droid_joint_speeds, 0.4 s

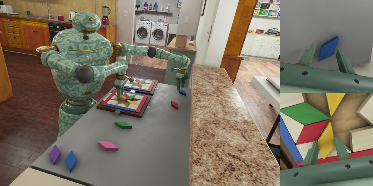R joints 104 -10 -94 98 -131 107 42, 384 123 39, 1 0 -100, 53 -85 1, 40. L joints 100 72 -82 67 118 -101 30, 555 592 51, 5 3 -100, -7 100 3, 52. Torso joints 137. Base. Camera 1255 -566 592, -64 64 -43, 68 73 8

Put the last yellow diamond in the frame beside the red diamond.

[-0.01, 0.00, 0.00, -0.03, 0.03, 0.00, -0.03, 0.73, -0.02, -0.01, 0.00, -0.01, -0.01, 0.02, -0.01, 0.53, 0.000, 0.000, 0.000, 0.000]
